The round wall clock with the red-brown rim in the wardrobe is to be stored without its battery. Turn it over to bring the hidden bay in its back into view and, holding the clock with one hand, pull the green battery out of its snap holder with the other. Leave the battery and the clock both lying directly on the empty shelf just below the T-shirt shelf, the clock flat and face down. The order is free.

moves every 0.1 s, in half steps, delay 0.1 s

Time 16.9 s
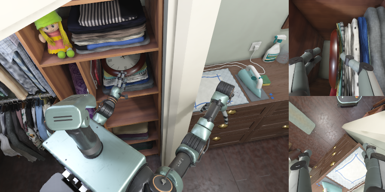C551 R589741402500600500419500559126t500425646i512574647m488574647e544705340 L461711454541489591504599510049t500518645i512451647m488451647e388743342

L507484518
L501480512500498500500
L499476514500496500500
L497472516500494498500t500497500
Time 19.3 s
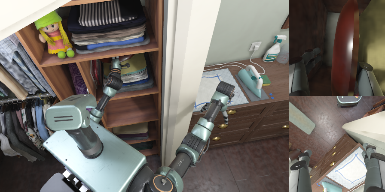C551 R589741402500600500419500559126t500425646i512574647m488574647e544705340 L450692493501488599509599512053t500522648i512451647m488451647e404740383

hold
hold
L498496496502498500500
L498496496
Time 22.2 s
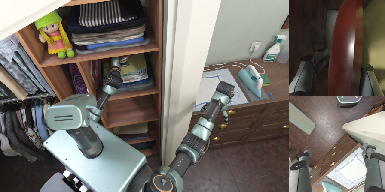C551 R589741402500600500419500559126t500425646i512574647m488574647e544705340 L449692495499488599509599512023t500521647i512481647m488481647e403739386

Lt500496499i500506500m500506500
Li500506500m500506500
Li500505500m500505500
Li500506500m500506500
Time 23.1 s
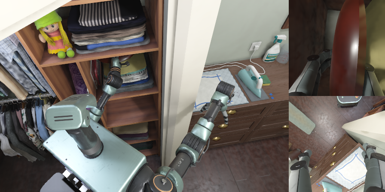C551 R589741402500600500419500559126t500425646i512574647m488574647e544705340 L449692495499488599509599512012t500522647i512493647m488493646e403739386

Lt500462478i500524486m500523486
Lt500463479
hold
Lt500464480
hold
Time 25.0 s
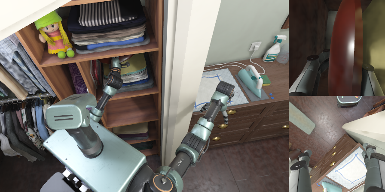C551 R589741402500600500419500559126t500425646i512574647m488574647e544705340 L449691494500484599507599516009t500520646i512493646m488494646e403740384

L503480478519498509500
L503480480519498509500
L501486486514500505500
hold
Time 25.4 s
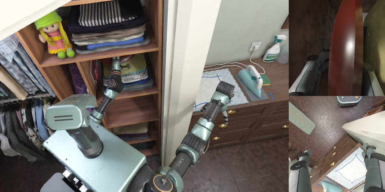C551 R589741402500600500419500559126t500425646i512574647m488574647e544705340 L450688490499472596501596528009t500520646i512493646m488494646e404741380

L498494496504500500500
hold
L500494496
Rt500504500i500496500m500496500 L500494492504502502500
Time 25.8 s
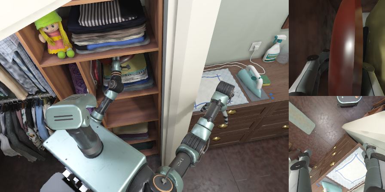C551 R589741402500600500419500559126t500425646i512574647m488574647e544705340 L450688489500470595500595530009t500520646i512493646m488494646e404741379

Rt500512500i500488500m500488500 L498496470508510508500
L493498442511520513500
Rt500510499i500489499m500489499 L493502407513532515500
Rt500507499i500490499m500490499 L497506388515540515500
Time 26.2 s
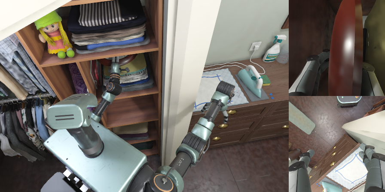C551 R589742402500600500419500559112t500435646i512564647m488564647e544705340 L450688484508467594498594533009t500520646i512493646m488494646e396742376

Rt500506500i500489500m500489500 L501510378515542515500
Rt500506500i500488500m500488500 L507512378513544511500
Rt500506500i500487500m500487500 L513512379512546509500
Rt500507500i500488500m500488500 L517512381512546507500
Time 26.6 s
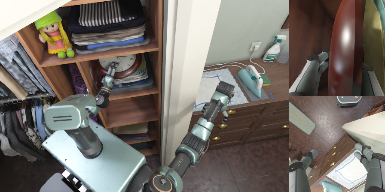C551 R589741402500600500419500559089t500443646i512550647m488550647e544705340 L451691457542462582502591542009t500520646i512493646m488494646e359729365

Rt500508500i500488500m500488500 L517514385512546505500
Rt500509500i500488500m500488500 L517518383510548505500
Rt500509500i500490500m500490500 L515522383508550506500
Rt500509500i500495500m500495500 L513528387506550506500
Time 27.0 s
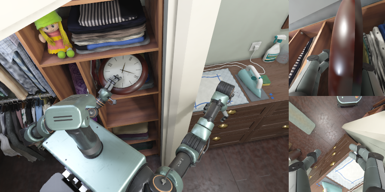C551 R589741402500600500419500559069t500451646i512537647m488537647e544705340 L455695435565461565510589544009t500520646i512493646m488494646e344714365

Rt500509500i500496500m500496500 L510540392499548510500
Rt500512500i500498500m500498500 L508552400493544516500
Rt500504500i500496500m500496500 L507566412487538521500
Rt500514497i500487497m500487497 L504578426480532527500
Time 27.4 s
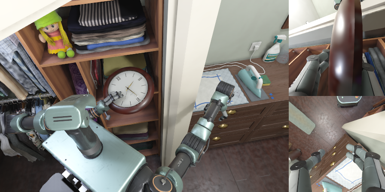C551 R589741402500600500419500559052t500462646i512531647m488531647e544705340 L458705412587469539516592537009t500520646i512493646m488494646e335696372

Rt500501500i500499500m500499500 L501584444476524533500
Rt500513497i500493498m500493498 L501586454474520537500
Rt500498501i500506501m500506501 L498586468474512539500i500525485m500522488
Ri500505501m500505501 L493586476474506539500
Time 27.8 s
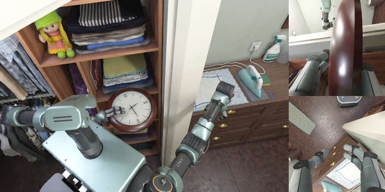C551 R589741402500600500419500559035t500473644i512525645m488525645e544705340 L459726399597500524496599515009t500520646i512493646m488494646e333687377

L487576483476500535500
L483564491480496529500
L480552495483494523500
L480544503487490517500
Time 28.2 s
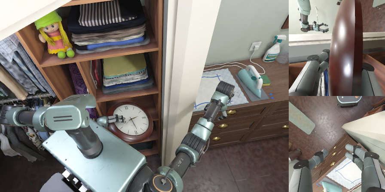C551 R589741402500600500419500559044t500469645i512530647m488530647e544705340 L457742396594526521474597500009t500520646i512493646m488494646e333688375

L480536507489486511500
L477534511491482510500
L475534511493480510500
L473534512496478508500
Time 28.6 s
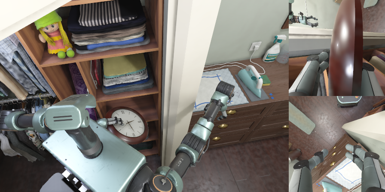C551 R589741402500600500419500559044t500469645i512530647m488530647e544705340 L452752399588539528464592486009t500520646i512493646m488494646e332692366

L471534512496476508500
L471534512493472510500
R500500496 L471534510491472510500
R498512492502500502500 L475536509489472511500
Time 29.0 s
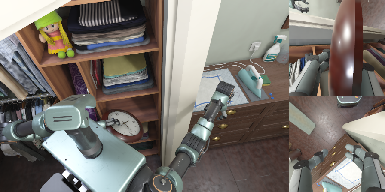C551 R589741402500600500419500559044t500469645i512530647m488530647e544705340 L445761403578547542461588474009t500520646i512493646m488494646e333698351

R495526488502498504500 L478540507487472513500
R491544481502498508500 L484548505483472515500
R485556477499496512500 L490560501477472517500
R480566471499496514500 L500570496469472518500
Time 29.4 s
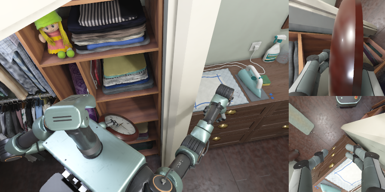C551 R587748400496600501418496558044t500469645i512530647m488530647e544710337 L440772405563560550460580455009t500520646i512493646m488494646e343710333

R474574468501496516500 L509576490465474520500
R466580468503498518500 L515582489461476520500
R462576470503498518500 L517582489461476516500
R458576469501498518500 L521580487459474514500
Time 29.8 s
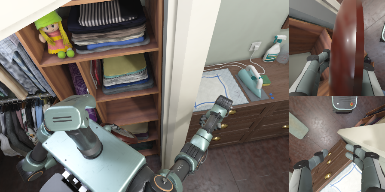C551 R582762395485599501418488556044t500469645i512530647m488530647e543716332 L442787404546577543460562432009t500520646i512493646m488494646e360724323

R454576469503498518500 L525578485459472512500
R452574469503500518500 L533574482459472510500
R452572469505500516500 L537570480459472508500
R450570469505500516500 L543566479460470506500
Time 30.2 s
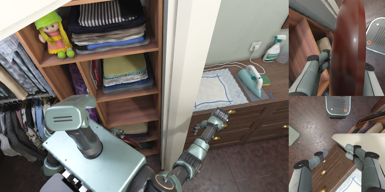C551 R571780389471596502420475555044t500469645i512530647m488530647e539726323 L448807400531592523474531409009t500520646i512493646m488494646e386738325

R448572469505500516500 L547564477460468504500
R446570469505500516500 L552560475460468500500
R446568467505502516500 L556558473460468498500
R444568465507502514500 L558554473460466496500
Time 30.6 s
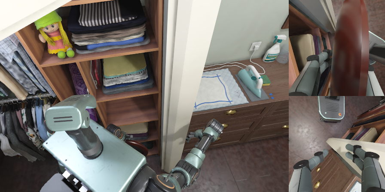C551 R561795382460592506424464554044t500469645i512530647m488530647e534732316 L459821395527596502495503400009t500520646i512494646m488494646e400743333

R444566465507502514500 L560550472462466492500
R444564465507502512500 L560546472465466490500
R444562465507504512500 L560542472465466488500
R442562462507504512500 L560538474465466488500
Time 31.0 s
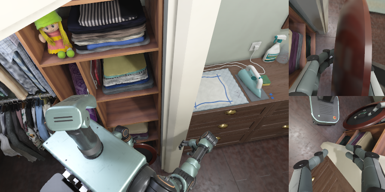C551 R549809376452587511429454553044t500469645i512530647m488530647e528738308 L472833389534593483519476405009t500520646i512494646m488493646e409745342

R440562462509504513500 L560536472465464488500
R438562462509504511500 L558532471465462490500m500524486
R440560460510506509500 L554526471464462492500
R438558458510506509500 L552522473464462494500
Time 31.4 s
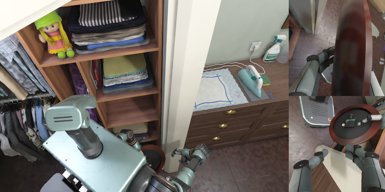C551 R538821369445582517434446552044t500469645i512530647m488530647e524741303 L484840384545585473537455419009t500519646i512493646m488493646e415746349

R436556458510506509500 L550520473466462496500
R438552460510506507500 L546516475466462498500t500466481
R446546465508506504500 L539510476466464502500
R458534471506506502500 L529504480470468504500
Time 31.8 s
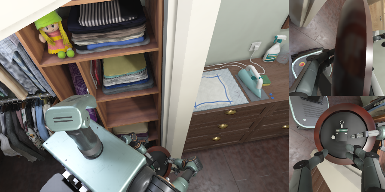C551 R524835360442577525440438551044t500469645i512530647m488530647e516744294 L496846378556576467557435449009t500519646i512493646m488492646e425744359

R465526476504504502500 L521502483476476503500
R477516483504502502500 L513498489484484501500
hold
hold
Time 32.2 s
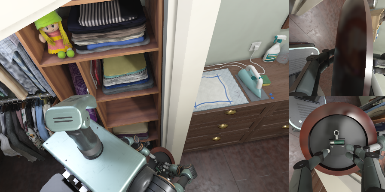C551 R518840356441575529443435550044t500469645i512530647m488530647e514745291 L500847375560572465565431469009t500519646i512493646m488492646e428743362

hold
L496496500496500498500
hold
L498494500
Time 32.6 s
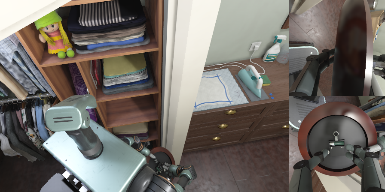C551 R518840356441575529443435550044t500469645i512530647m488530647e514745291 L500847375560572465565431470009t500519646i512493646m488492646e429742363

hold
hold
R496496498
hold
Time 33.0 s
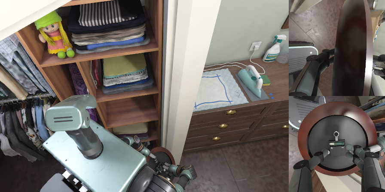C551 R518840356441575529443435550044t500469645i512530647m488530647e514745291 L500847375560572464565431470009t500518646i512493646m488492646e428743362

hold
hold
R486512505498500498500 L498498498496500498500t500467482m500526485
R473526510498500496500 L500500496
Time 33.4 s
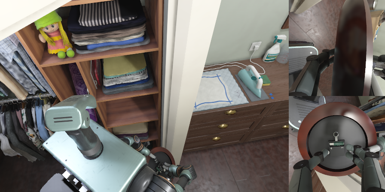C551 R518840356441575529443435551044t500469645i512530647m488530647e514745292 L500847375560572464565431470009t500518646i512493646m488492646e429742363

R465534514498498496500 L500500498
R471528512498498496500 L502498500
R482518507
R492504502
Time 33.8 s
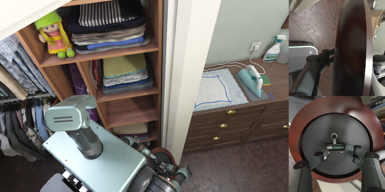C551 R512846359442577527441438551044t500469645i512530647m488530647e513744297 L501848374560571464565430470009t500519646i512493646m488492646e430742365

hold
hold
R496502498500498498500
R492506500
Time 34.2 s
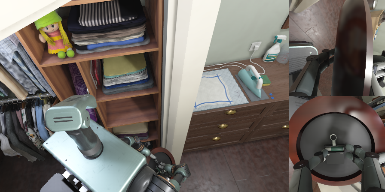C551 R511847359443577527440438551044t500469645i512530647m488530647e513744298 L501848374560571464565430470009t500519646i512493646m488492646e431741365

R492506502498498498500
R492506502498496498500
hold
L498494498
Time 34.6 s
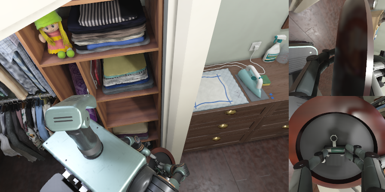C551 R510848359443578525439439550044t500469645i512530647m488530647e513744300 L501848374560571464565430470009t500518646i512493646m488492646e431741365

R496498500
R494496500
R494494502t500499501
Lm500527484
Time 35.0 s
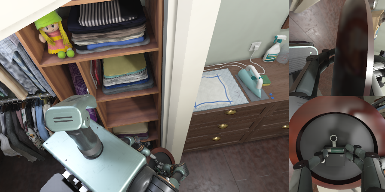C551 R510848359443578525438439550045t500468645i512530647m488530647e513744300 L501848374560572464565430470009t500518646i512492646m488492646e431741365

R496496502
Rt500501500
hold
Rt500502499
